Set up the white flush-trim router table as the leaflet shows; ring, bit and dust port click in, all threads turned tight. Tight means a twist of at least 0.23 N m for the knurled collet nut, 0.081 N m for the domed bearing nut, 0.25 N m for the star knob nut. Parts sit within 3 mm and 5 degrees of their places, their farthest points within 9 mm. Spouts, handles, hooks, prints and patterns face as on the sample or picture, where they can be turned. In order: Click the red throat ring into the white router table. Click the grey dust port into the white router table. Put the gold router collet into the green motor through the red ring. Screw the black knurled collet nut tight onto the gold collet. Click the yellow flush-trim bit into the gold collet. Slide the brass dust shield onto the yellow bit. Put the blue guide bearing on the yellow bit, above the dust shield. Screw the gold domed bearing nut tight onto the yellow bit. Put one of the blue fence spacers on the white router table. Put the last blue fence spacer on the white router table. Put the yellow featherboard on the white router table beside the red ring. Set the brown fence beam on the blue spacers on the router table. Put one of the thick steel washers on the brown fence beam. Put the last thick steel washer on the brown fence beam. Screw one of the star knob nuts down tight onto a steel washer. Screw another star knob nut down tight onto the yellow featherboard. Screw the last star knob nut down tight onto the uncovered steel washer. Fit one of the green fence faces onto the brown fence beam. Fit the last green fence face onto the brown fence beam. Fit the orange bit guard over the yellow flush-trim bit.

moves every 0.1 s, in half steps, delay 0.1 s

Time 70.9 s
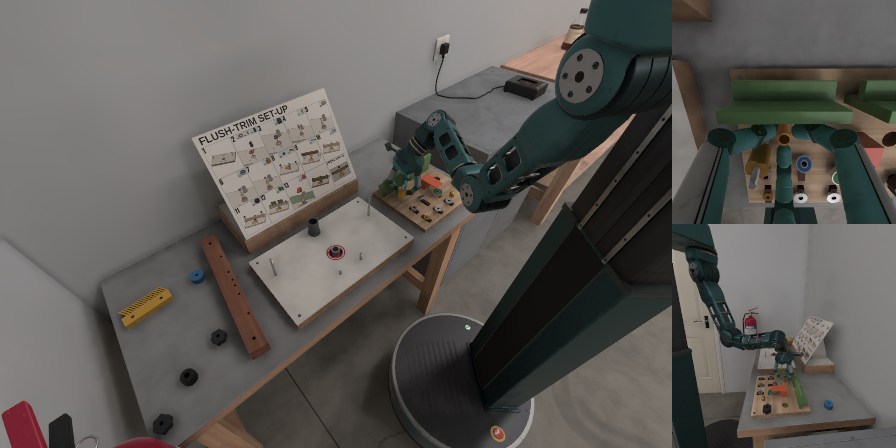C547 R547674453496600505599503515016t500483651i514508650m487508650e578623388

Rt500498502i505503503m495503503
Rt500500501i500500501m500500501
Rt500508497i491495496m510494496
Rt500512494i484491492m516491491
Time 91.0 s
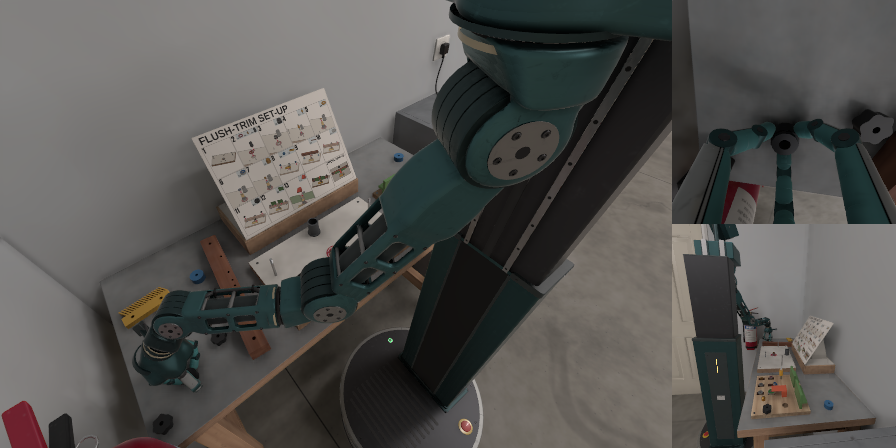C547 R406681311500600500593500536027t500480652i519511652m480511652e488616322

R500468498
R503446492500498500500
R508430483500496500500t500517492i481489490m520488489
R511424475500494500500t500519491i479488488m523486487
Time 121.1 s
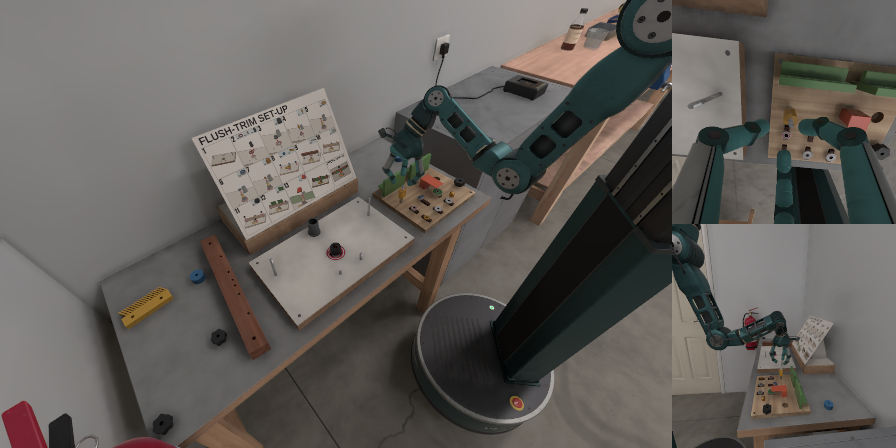C547 R545655445500600499597501524040t500472652i525514652m476514652e599617399

R500500500
hold
hold
R500508500
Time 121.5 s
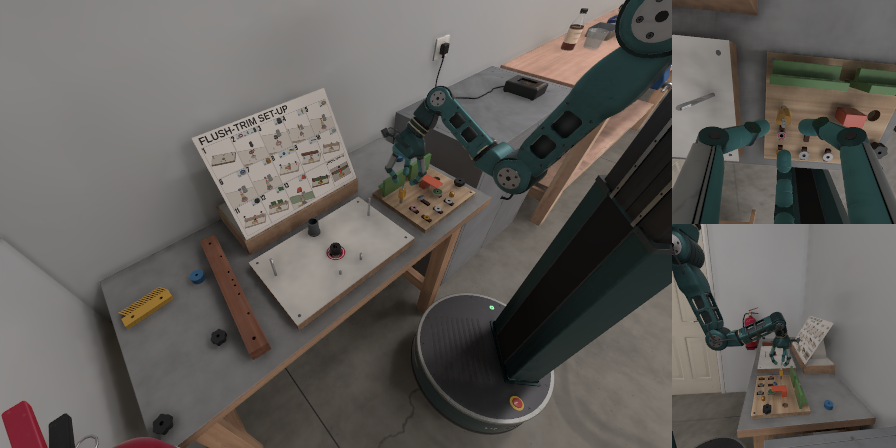C547 R545655445500600500597500524040t500472652i525514652m476514652e600617399

R498520501
R498534501
R498546501
R500546500
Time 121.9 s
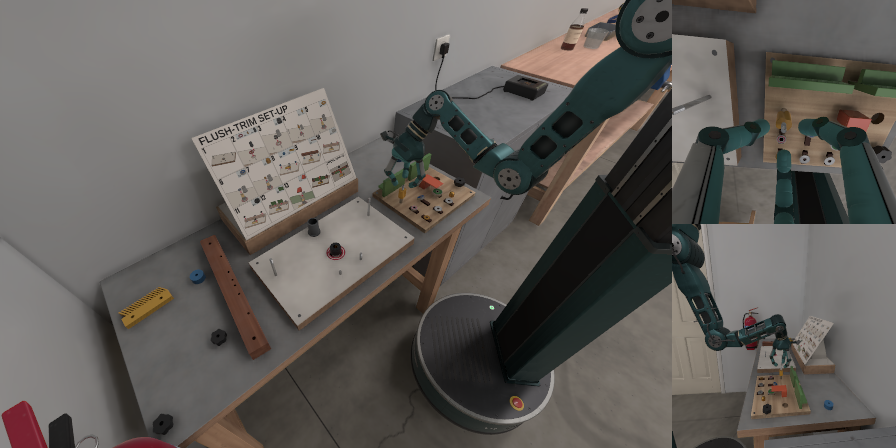C547 R545660445500600500597500524040t500472652i525514652m476514652e600618398

R500542500
R500532500
R500524500
R502514499
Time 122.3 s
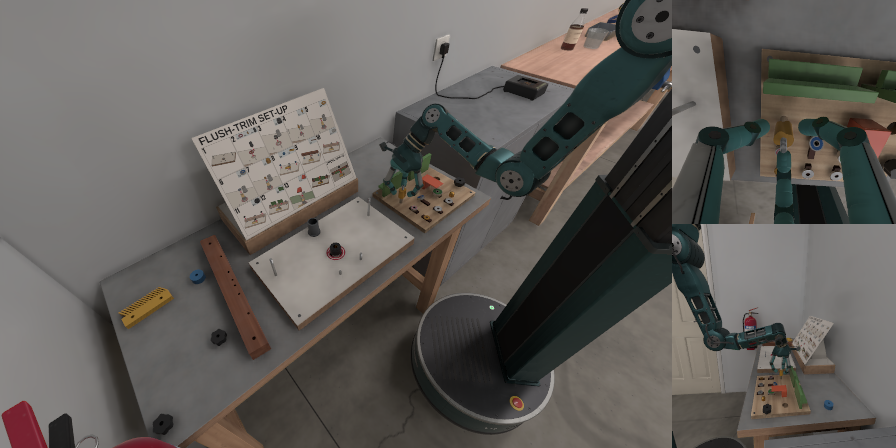C547 R545669445500600500597500524040t500472652i525514652m476514652e601618397

hold
R500502500
Rt500501500
Rt500505500i496498500m503498500
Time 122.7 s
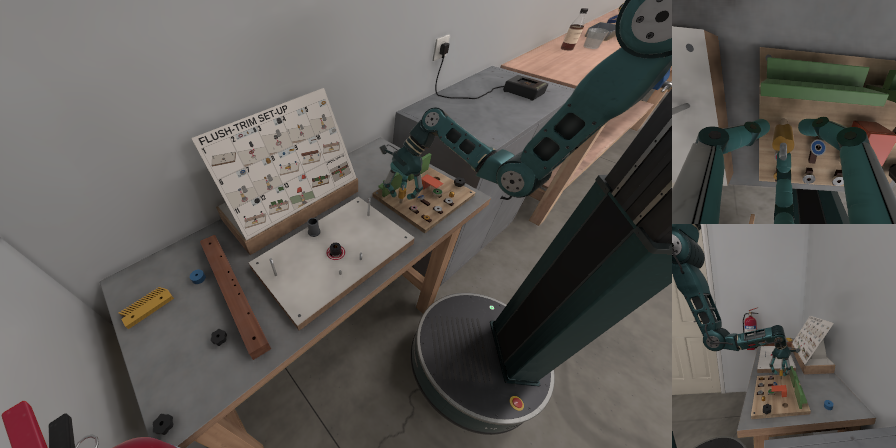C547 R545670445500600500597500524040t500472652i525514652m476514652e601618397

hold
Rt500505500m503498500
Rt500505500i496498500m503498500
Rt500505500i496498500m503498500
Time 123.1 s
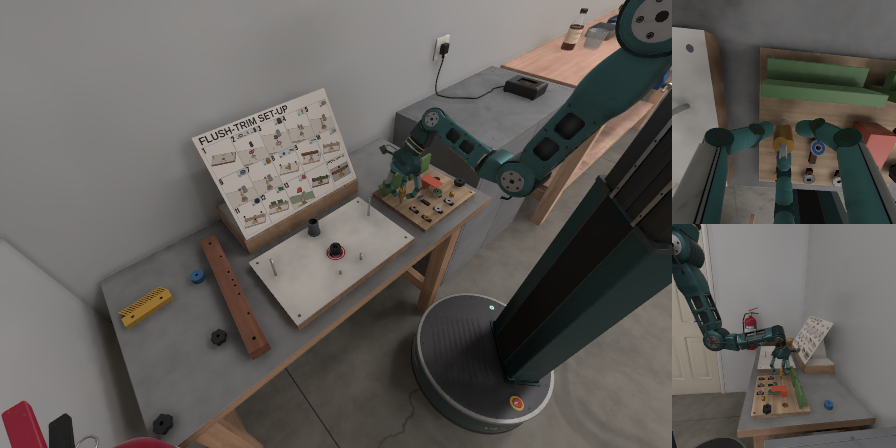C547 R545669445500600500597500524028t500479652i520512652m480512652e601618397

Rt500505500i496498500m503498500
Rt500505500i496498500m503498500
Rt500505500i496498500m503498500
Rt500499500i496498500m501499500
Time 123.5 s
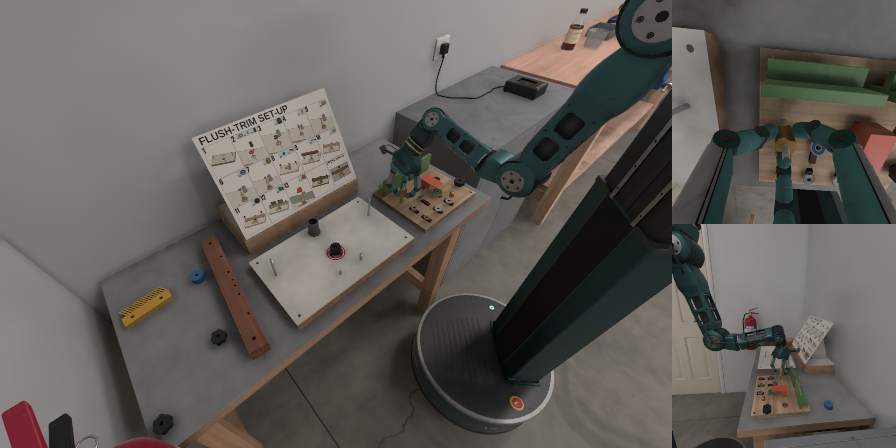C547 R545669445500600500597500524021t500484653i517510652m482510652e601618397

Rt500502499i498499499m502499499
Rt500513494i486492492m515491492
Rt500521489i477487485m524486485
Rt500519490m523487486
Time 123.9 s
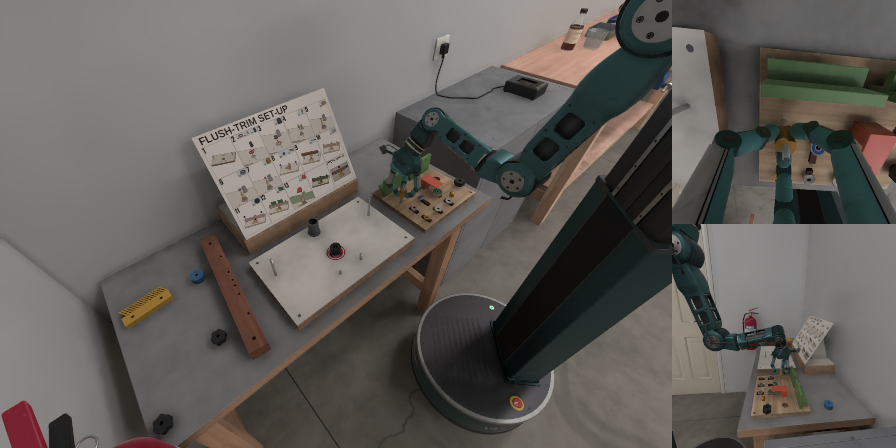C547 R545670445500600500597500524018t500485652i515509652m484509652e601618397

hold
hold
R500484500
R499466498
R496448491
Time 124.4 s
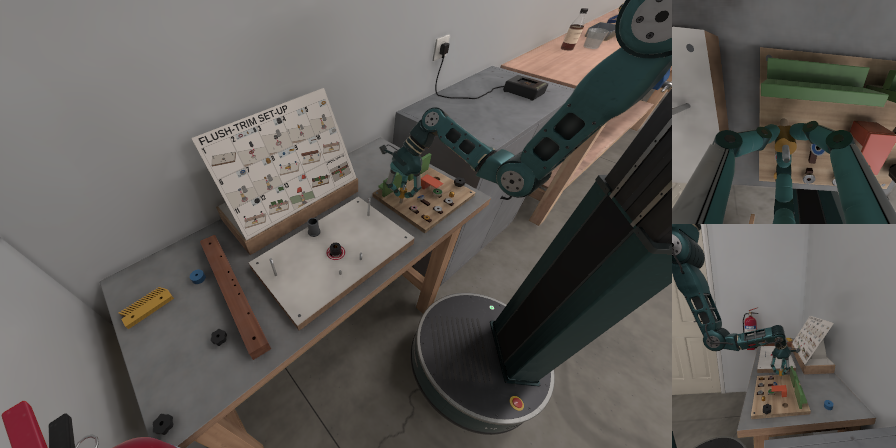C547 R545668445500600500597500524017t500485652i515508652m484509652e601618397

R488440477500502500500
R475454449500506500500t500520489i476486484m524486484
R462474424499508498500t500522487i473484481m527484481
R458486417499508498500t500525485i471483478m530482478
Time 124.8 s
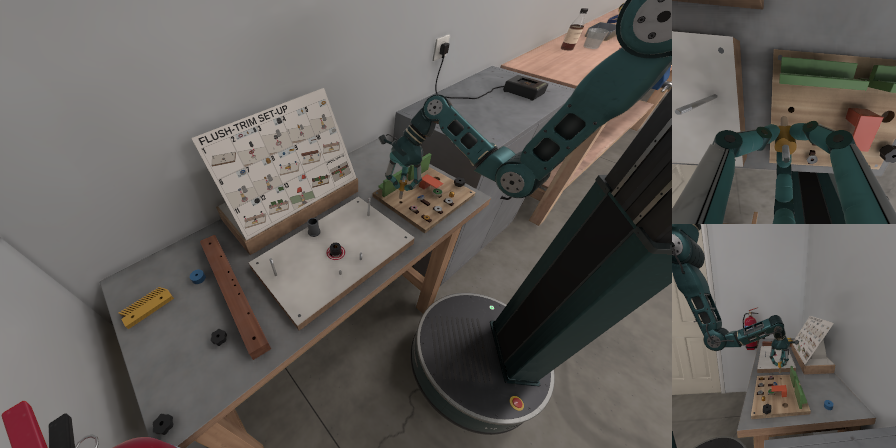C547 R541658438500600500598500521017t500485652i514508652m484509652e601619393

R460490423500506500500
R470492441500504500500
R481494460498504501500
R492496481
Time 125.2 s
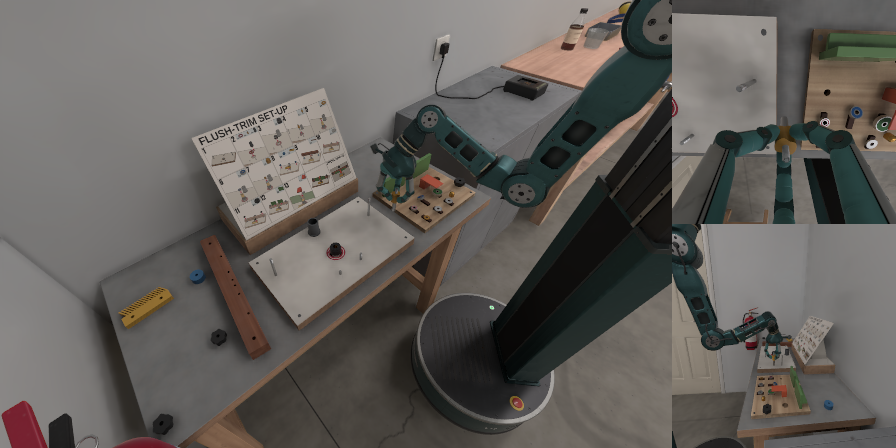C547 R533656423501600500599499517016t500486652i514508652m484509651e601619389

hold
hold
R500500500
B499500499
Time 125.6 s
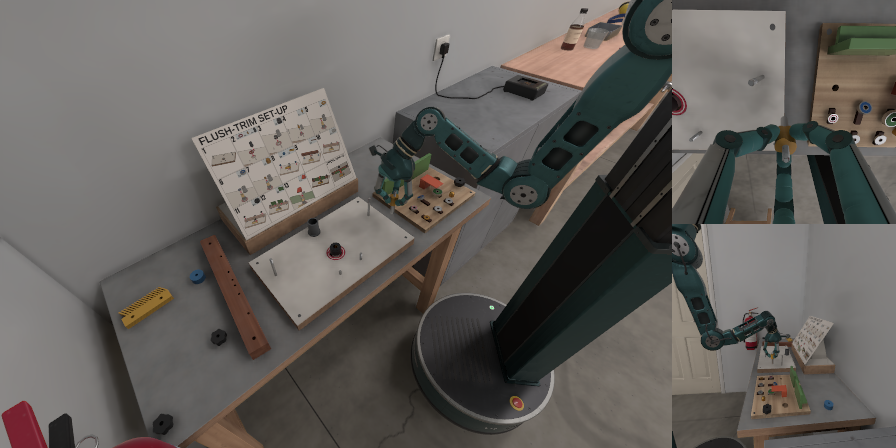C547 R533655422500600499599500516016t500486652i514508652m484509651e601619389

B495500489
B487500472
B481501457
R507496502 B480501456
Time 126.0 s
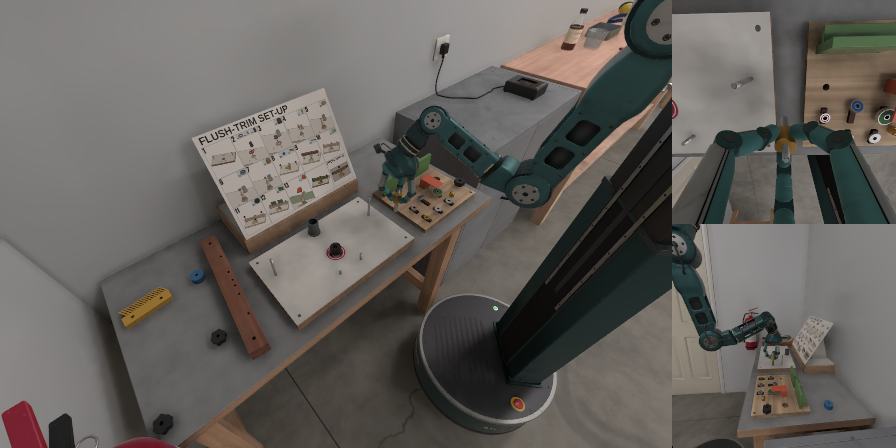C547 R542656430500600499600500508016t500486652i514508652m484509651e606619390

B485500468
B494500484
R492502497501500499500 B505500484
B514500471
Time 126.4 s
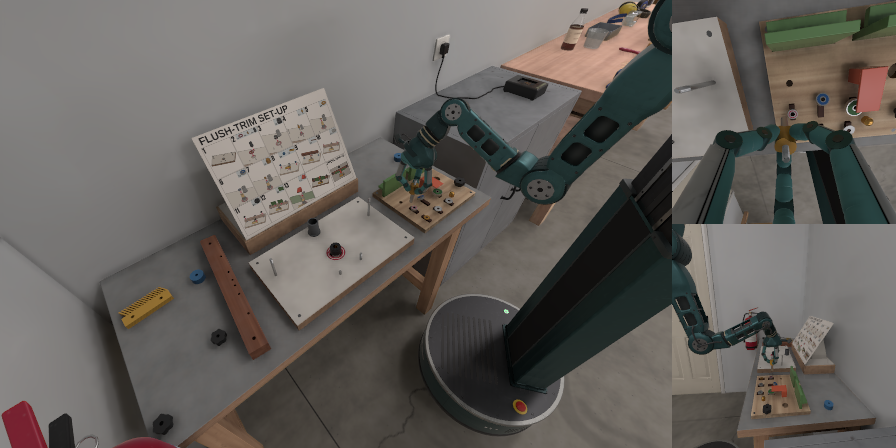C547 R548655435500600500600500501016t500486652i514508652m484509651e611619392

R491502503 B519499457
B518499457
B511500472
hold
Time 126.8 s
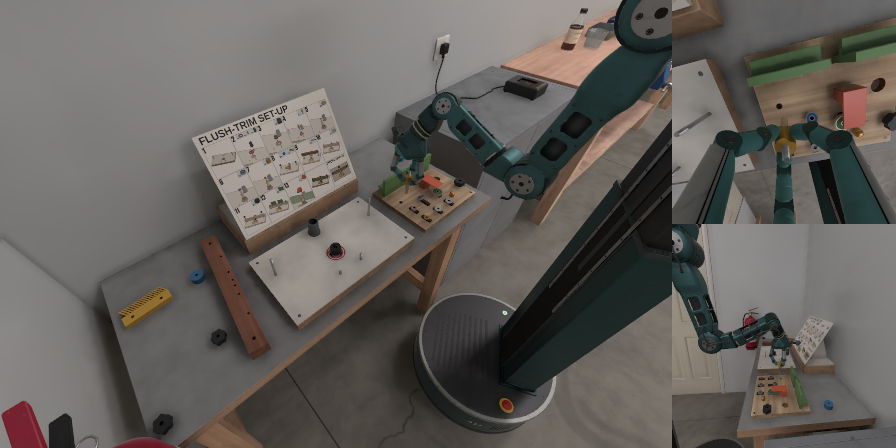C547 R548656447500600499600500491016t500486652i514508652m484509651e606619397

R505496494
hold
hold
hold
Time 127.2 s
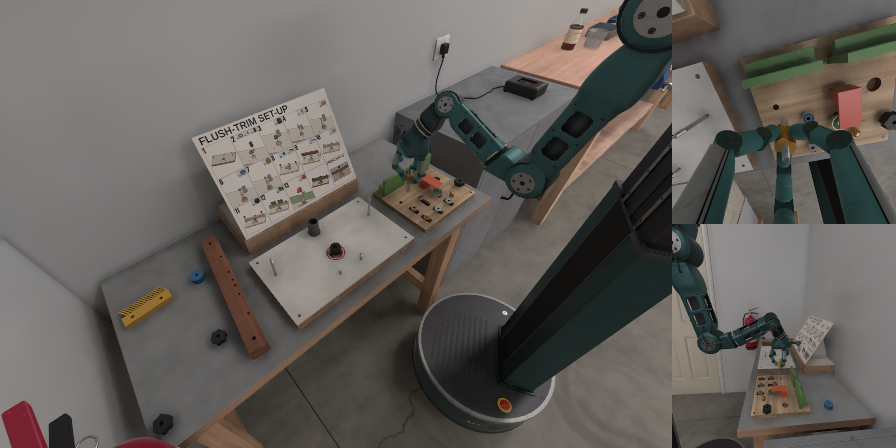C547 R549655446500600500600500491016t500486652i514508652m484509651e606619397

hold
hold
hold
hold
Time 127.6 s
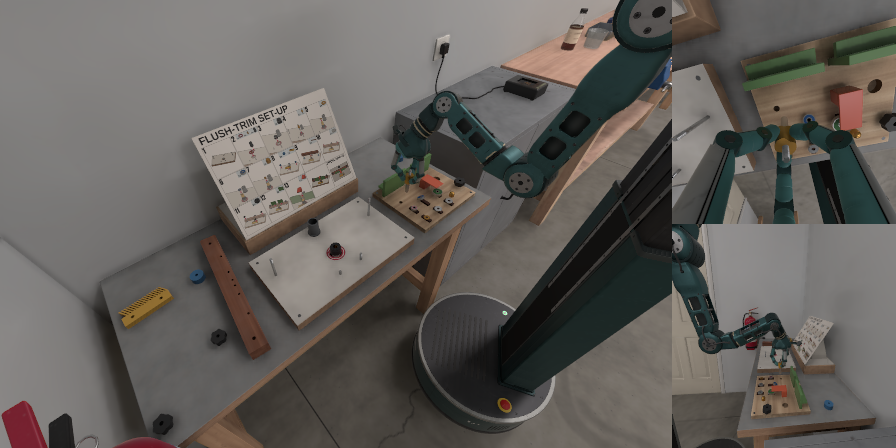C547 R548655446500600500600500491016t500486652i514508652m484509651e606619397

hold
R488498490500498500500
R474496478500496500500
R457494461500494500500
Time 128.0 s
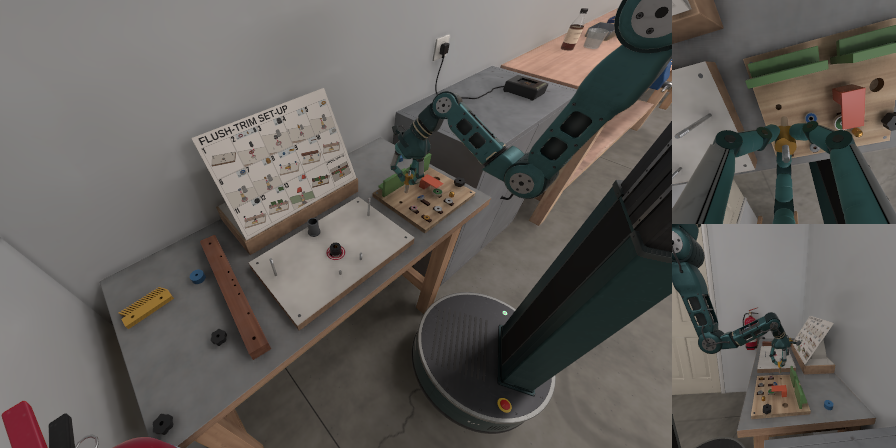C547 R545655443500600500600500493016t500486652i514508652m484509651e606619397

R443492447500492500500
R432490435500490500500
R424490429500488500500
R423490427500486500500
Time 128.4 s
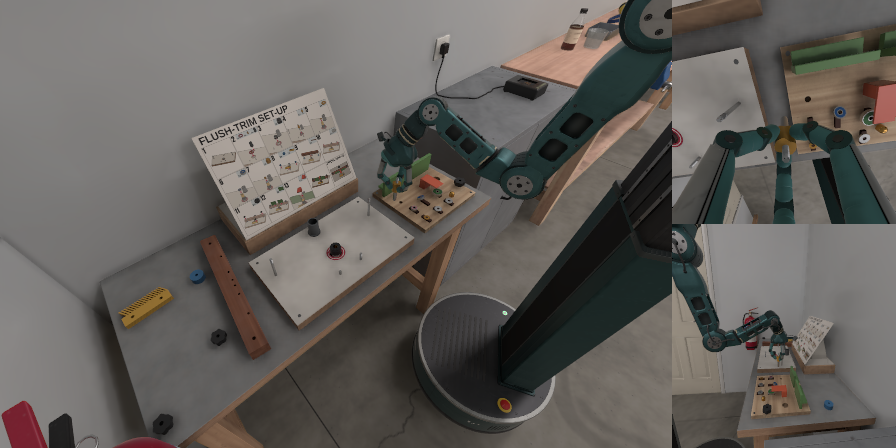C547 R530653429501600500600499501016t500486652i514508652m484509651e600619396

R424490429499486502500
R421490429499488502500
R423490427499488502500
R423490427500488500500
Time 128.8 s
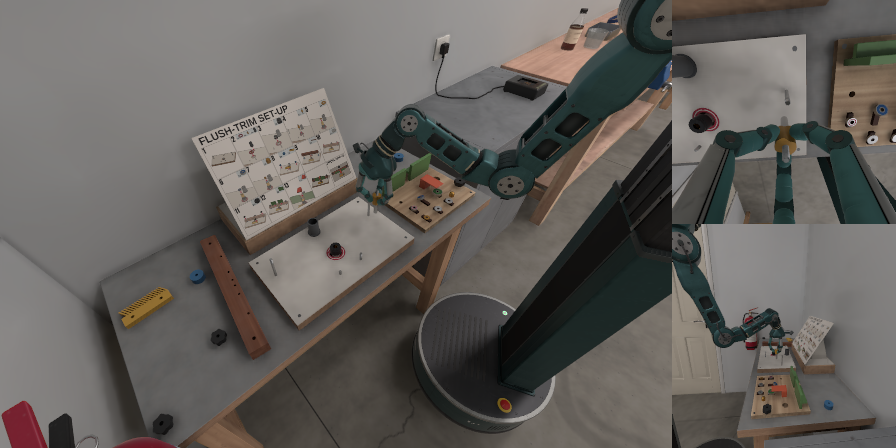C547 R516652416500600500600500509016t500486652i514508652m484509651e591616395

R421492429500488500500
R421494429499488502500m529482479
R424494429499488502500m529482479
R430496434499488502500m529482479
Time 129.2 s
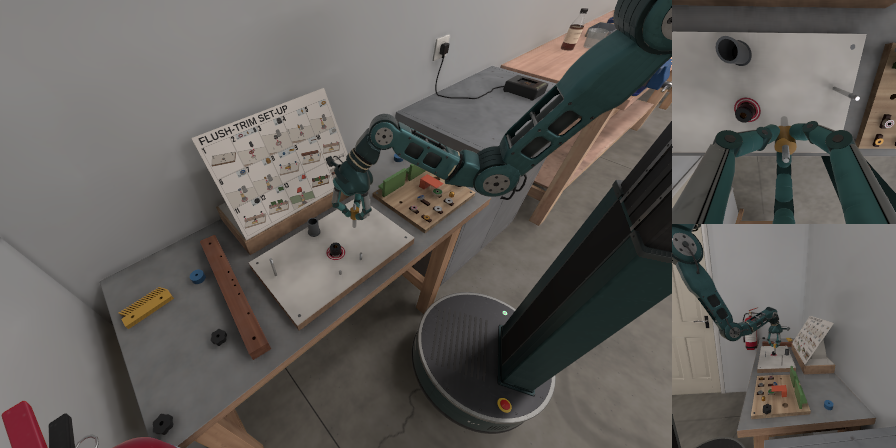C547 R497650399501600500598499519016t500486652i514508651m484509651e578611392

R438500443500490503500m529482479
R457512461500492503500m529482479
R478520479m529482479
R492516494m529482479
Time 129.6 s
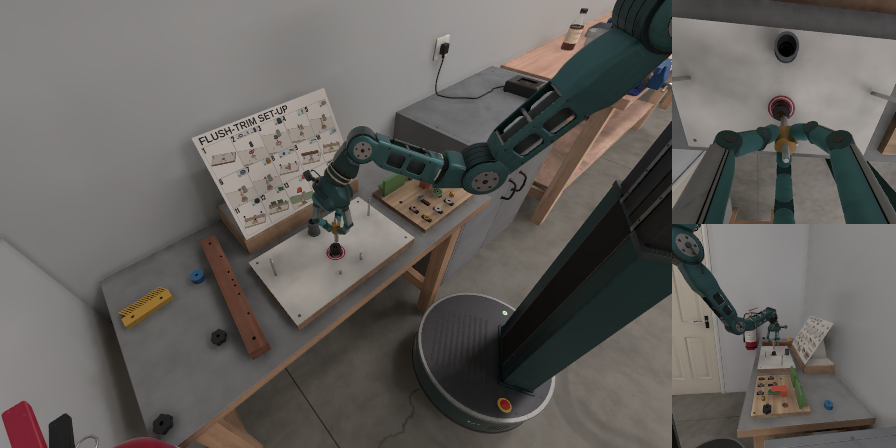C547 R489654392500600500597500524016t500486652i514508651m484509651e571608390

Rm529482479
Rm529482479
Rm529482479
Ri471483478m529482479
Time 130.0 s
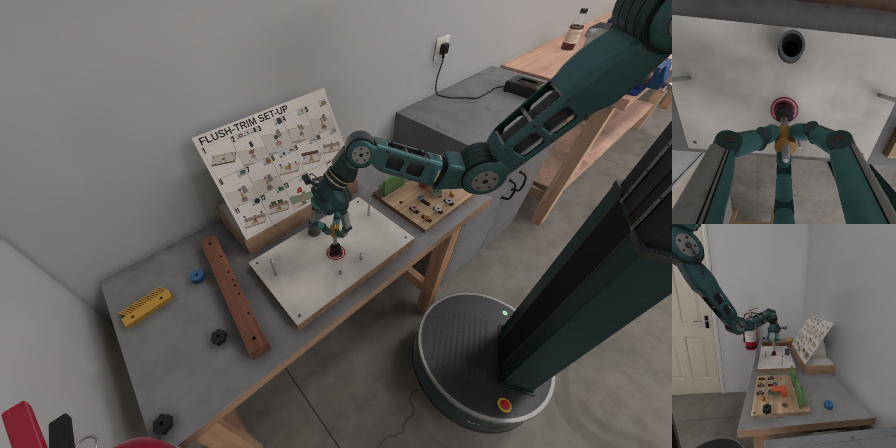C547 R489654392500600500597500524016t500486652i514508651m484509651e571608389

R500508500500500497500m529482479
R499518502499500494500m529482479
R499518502m529482479
R499514502m529482479
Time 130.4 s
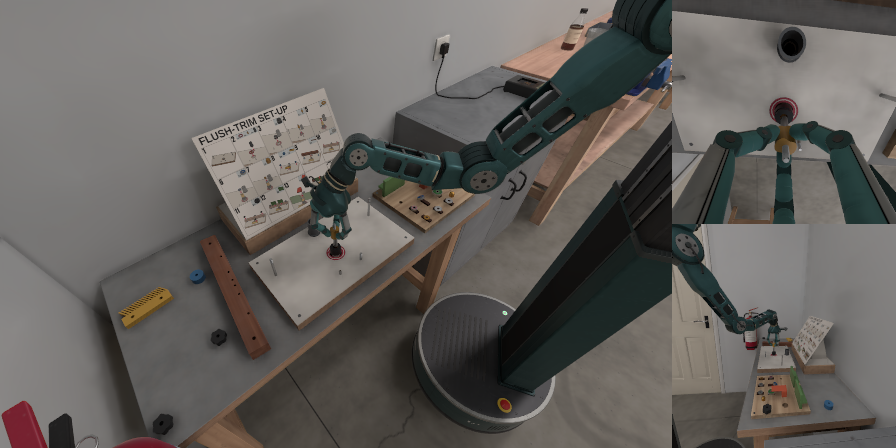C547 R489657392502600500597498524016t500486652i514508651m484509651e570607390

R500514500m529482479
R502512501m529482479
R503508500m529482479
Rm529482479
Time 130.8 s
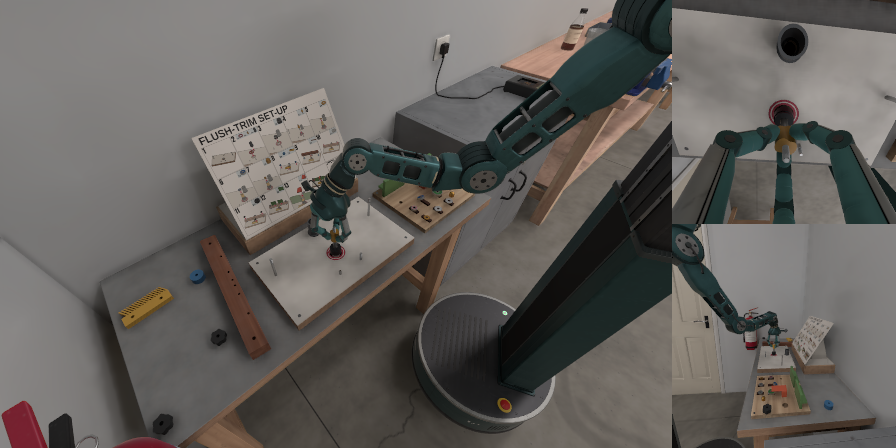C547 R489659392502600500597498524016t500486652i514508651m484509651e570607390

Rm529482479
Rm529482479
Rm529481479
Rm529481479
Rm529481479
Rm529481479
Rm529481479
Rm529481479
Rm529481479
Rm529481479
R500506500t500530480i465480470m534478471
R500518500t500531479i464479468m536478469
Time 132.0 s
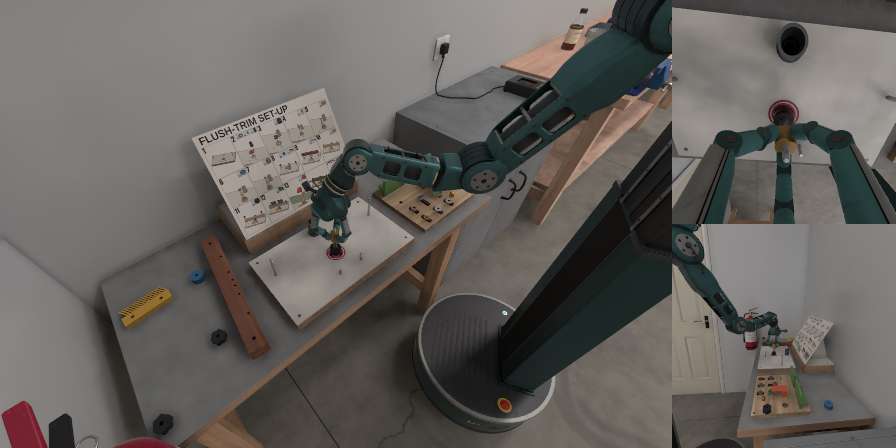C547 R489660392502600500597498524016t500486652i514508651m484509651e570607390

R501528498t500531478m536477468
R503532500m536477468
R502530501m536477468
R502526501m536477469
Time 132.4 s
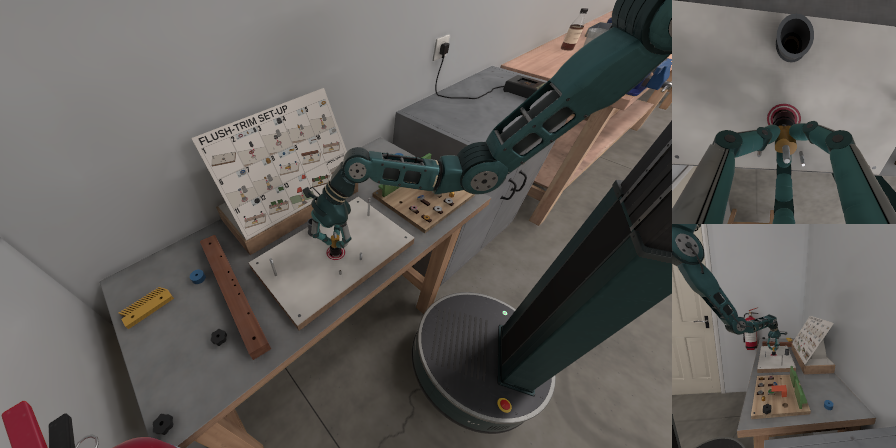C547 R489665392502600500597498524016t500486651i514508651m484509651e571607390

R504528501t500530479i464479468m536477468
R504536501m536477469
R503540500
hold
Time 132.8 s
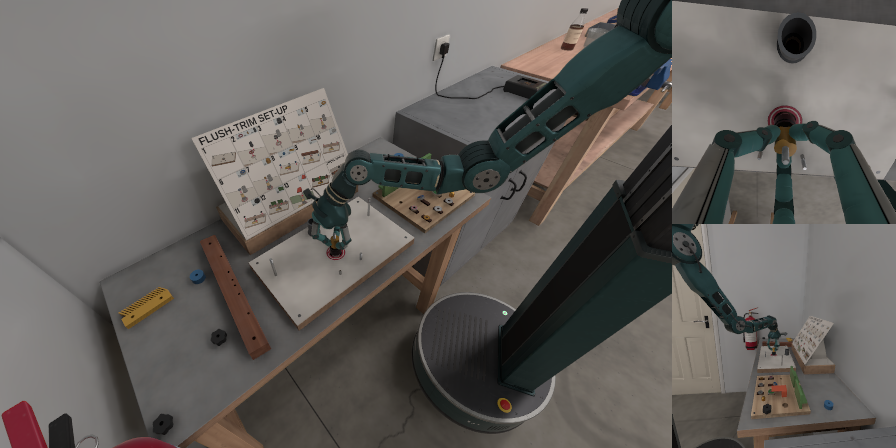C547 R489666392500600500597500524016t500486651i514508650m484509650e570607390

hold
R504526501
R504514501
R502502501
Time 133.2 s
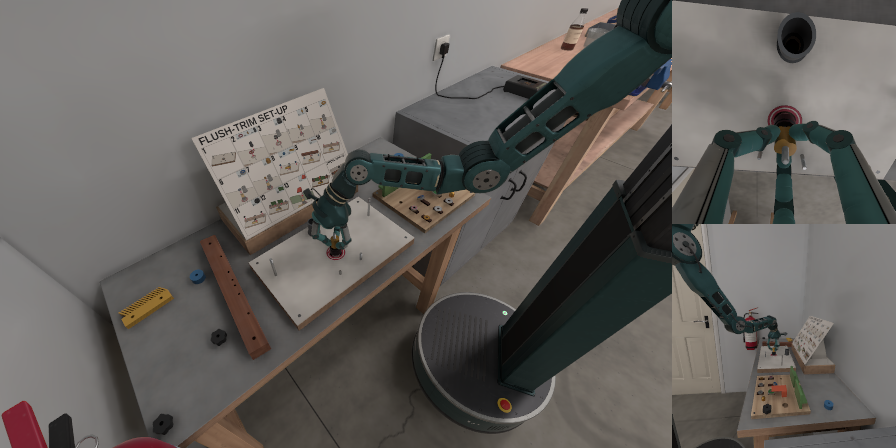C547 R489666392501600500597499524016t500486651i514508650m484509651e570607390

R503492500
R503492500
R502492501
hold
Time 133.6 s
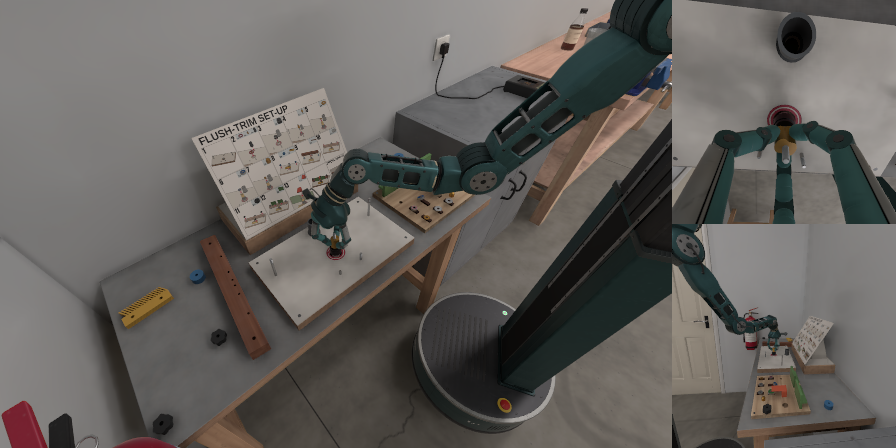C547 R489665392502600500597498524016t500486651i514508651m484509651e571608390

hold
R502496501t500517491i479488487m521488487
R502500501t500500499i499500500m501500500
Rt500499500i501500500m499500500
R502502501t500499500i501501500m499500500
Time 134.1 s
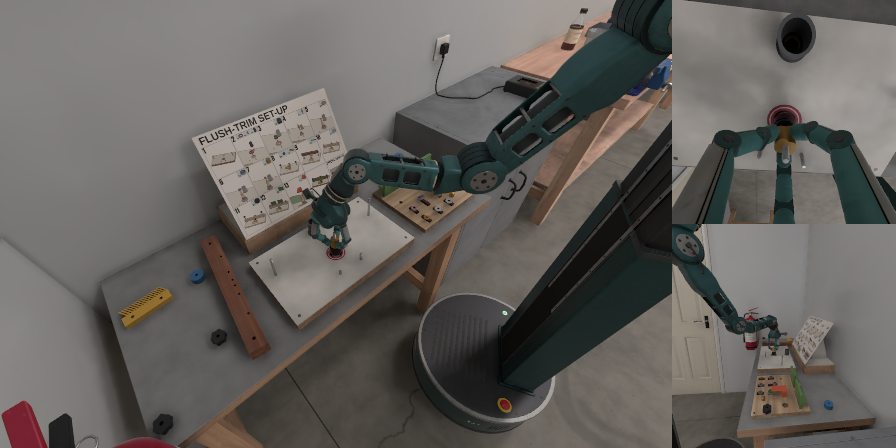C547 R489665392502600500597498524020t500483652i515509652m483510652e571607390

Rt500499499i501501499m499501499
Rt500498499i502501499m499501499
Rt500492500i506503500m494503500
Rt500491501i506503501m494504501
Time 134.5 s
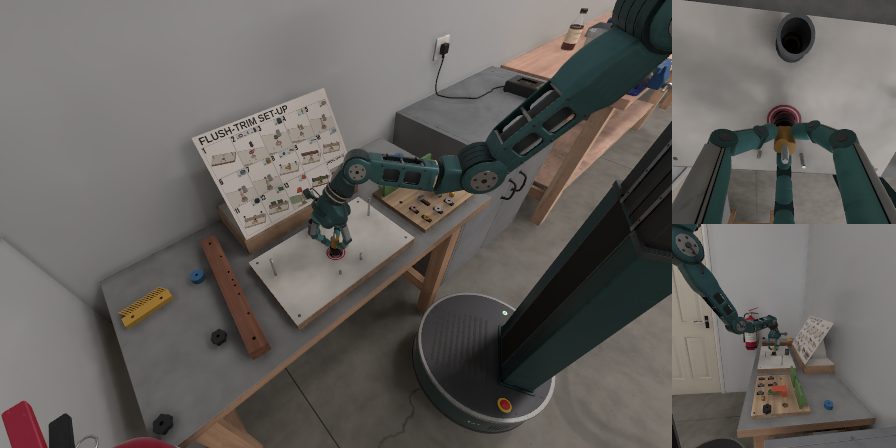C547 R489666392502600500597498524023t500481651i517510651m481511651e571607390

Rt500494501m496503501
Rt500490503i509505503m492505503
Rt500474506i524514506m477513506
Rt500454503i540523503m461522503
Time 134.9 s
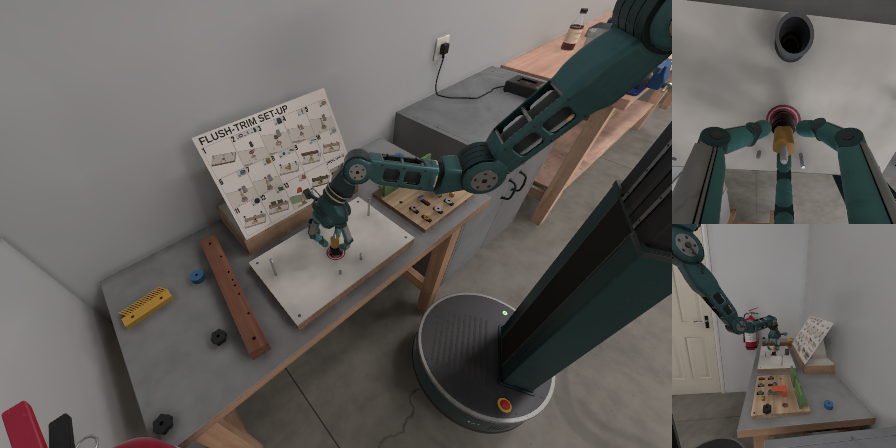C547 R489666392502600500597498524055t500464655i530517655m469518655e571607390

Rt500455498i542524498m459524498
Rt500470496i530517495m471517495
Rt500483496
Rm495503498
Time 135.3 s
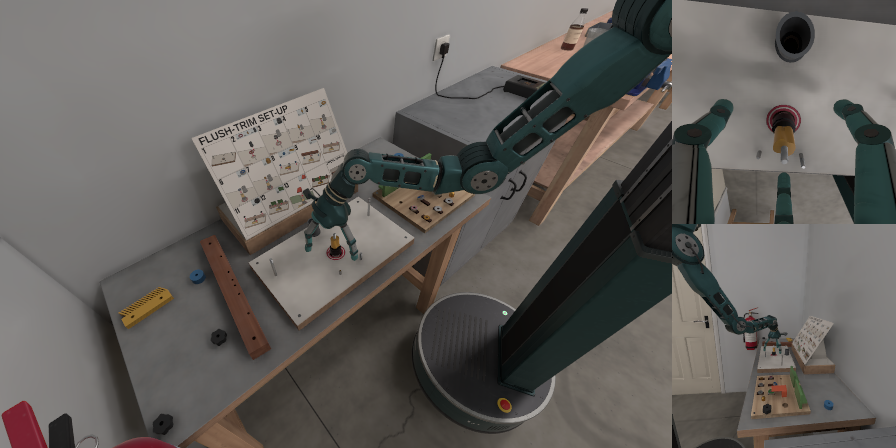C547 R489666392502600500597498524145t500420654i570540654m430541654e571607390

hold
Rt500500499
R500498500t500505500i498499500m502499500
R500490500t500511500i493496500m507496500
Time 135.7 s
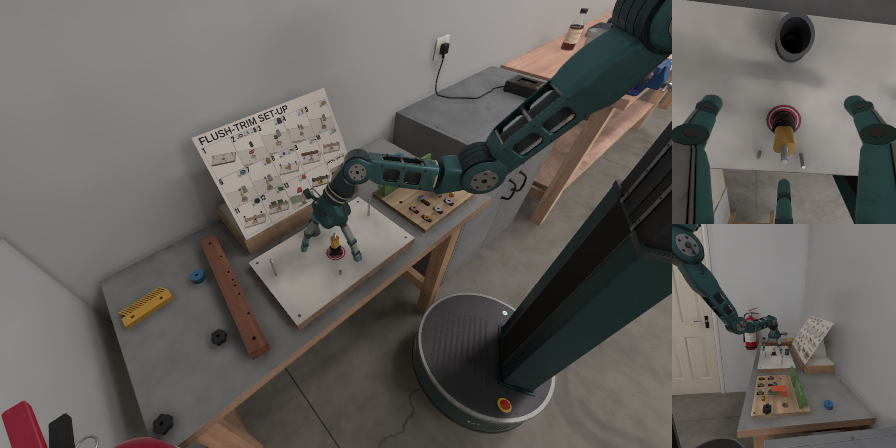C547 R489666392502600500597498524148t500415652i573542653m427542653e571607390

R502478501t500513500i490494500m510494500
R503470500t500510500i491495500m509495500
R504466501t500507499i491495499m509495499
R506460502t500505500i491495500m509495500
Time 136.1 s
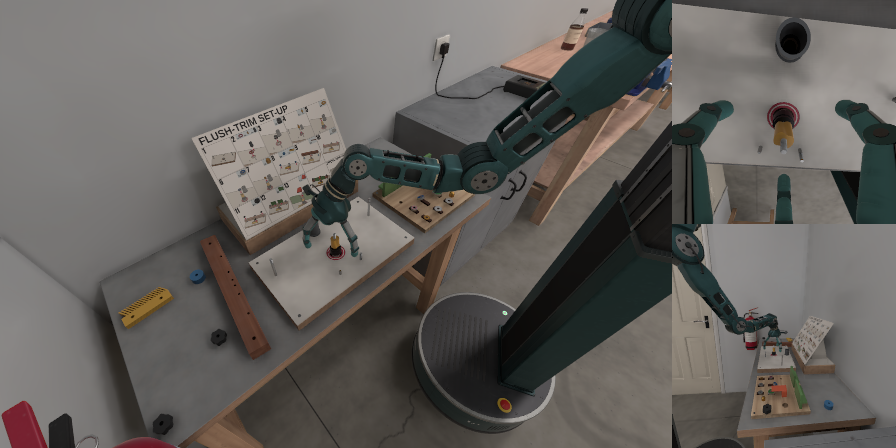C547 R489661392502600500597498524126t500429653i562536653m438536653e571608390

R510456506t500504500i491495500m509495500
R524458512t500506500i490494500m510494500
R538464516t500507500i490494500m509495500
R550472521t500508500i490494500m509495500
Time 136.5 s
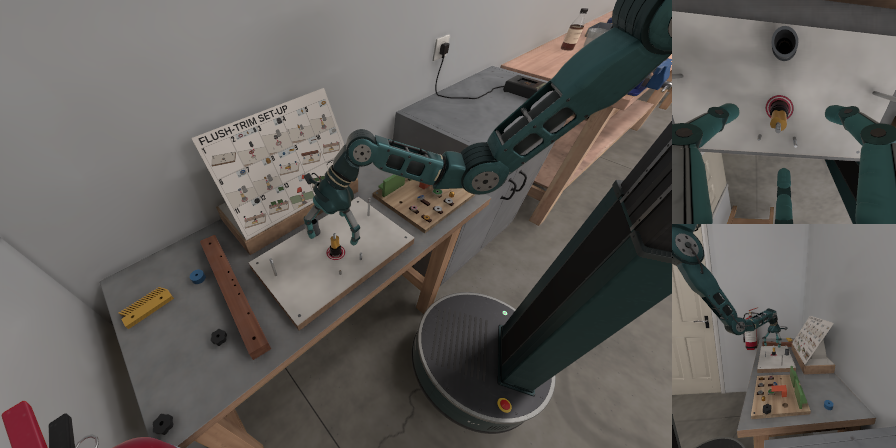C547 R494651394502600500597498524100t500437652i549528653m451528653e574609390

R556478523500500500500t500508500i490494500m510494500
R561484527t500508500i490494495m510494497
R562492526t500508500i490494491m510494492
R562502529t500508500i490494486m510494487
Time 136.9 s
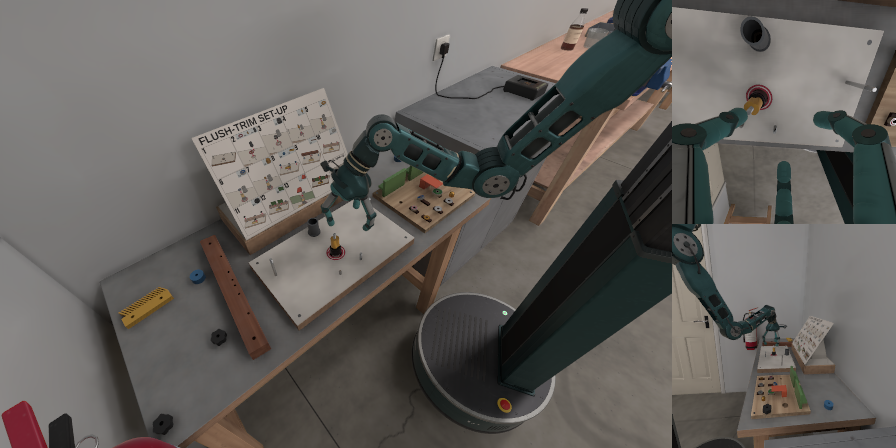C547 R507647400501600500597499524074t500447652i535520648m464521650e583614392

R561510527t500511496i490494488m510494487
R561516527t500512492i490494493m510494491
R562522526500500500500t500511489i491495497m509495496
R561524527t500512488i495497499m508495499
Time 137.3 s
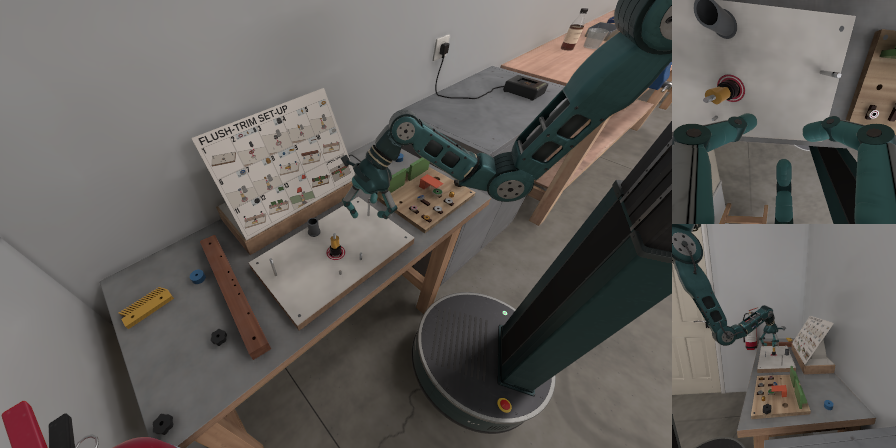C547 R518650405501600500597499524049t500460647i525514637m475515637e595618392

R559526526t500511492i495497500m505497500
R559526526t500508496i496498500m505497500
R559526526t500506499
R559524526t500505500i498499500m502499500
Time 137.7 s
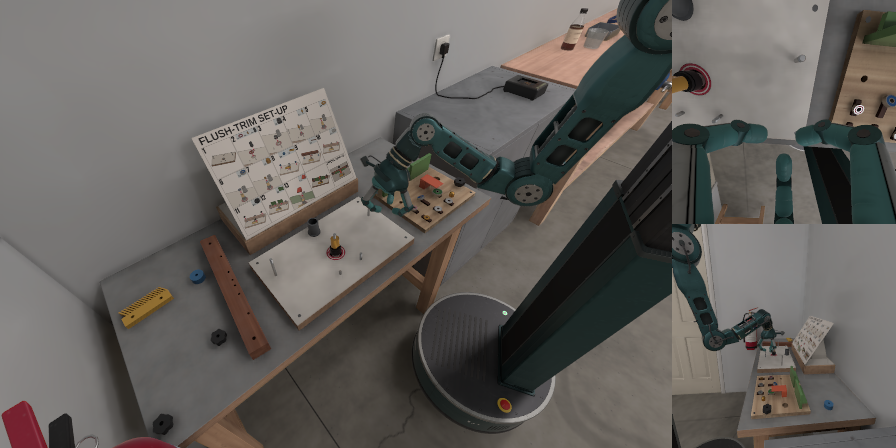C547 R531655410501600500597499524030t500473637i519511637m482511637e606620390

R559524526t500504500
R561524527t500503499i498499499m502499499
R561526527500500500500t500506496i493496495m507496495
R559526526t500501499i499499499m501499499
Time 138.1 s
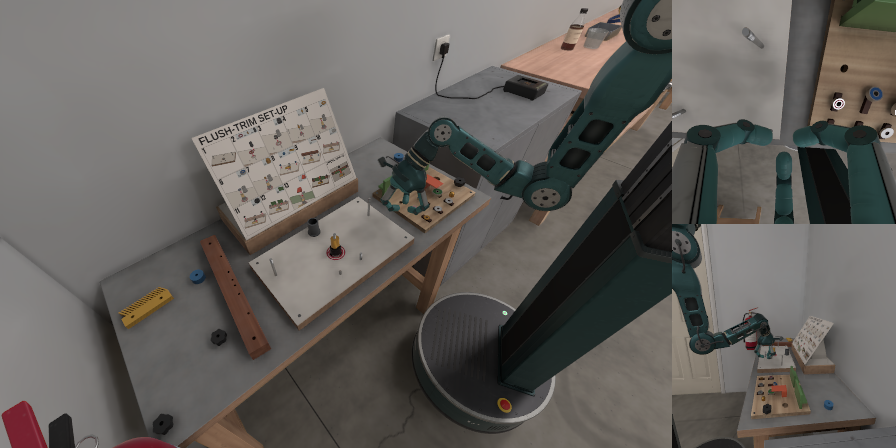C547 R545661416501600499597500524021t500479636i515509635m485509635e615621386

R558524525t500504498i495497497m505497497
R556522523t500500502i504502503m496502503
R552522522m496502502
R541522519502500501500
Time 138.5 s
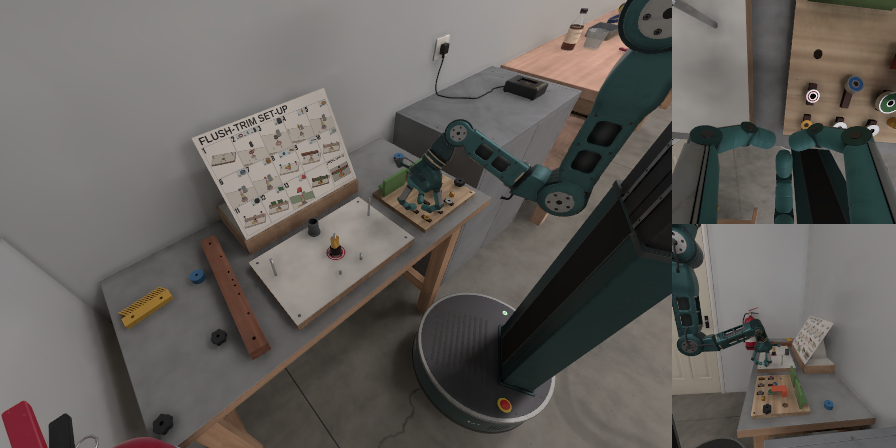C547 R555665421500600499597500524018t500481635i514508635m486508635e620621381

R531522513
R521522510
R513520506
R506512502
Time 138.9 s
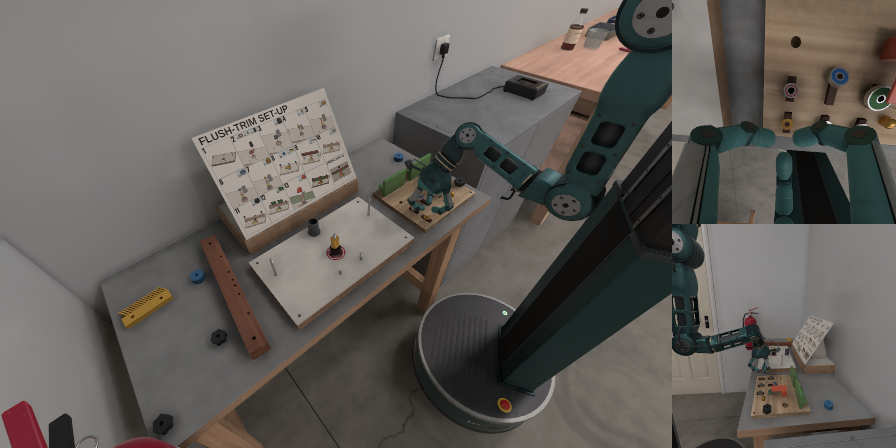C547 R562670424500600500597500524023t500480636i517510637m483510636e622620378

hold
hold
R499512502
R497524503
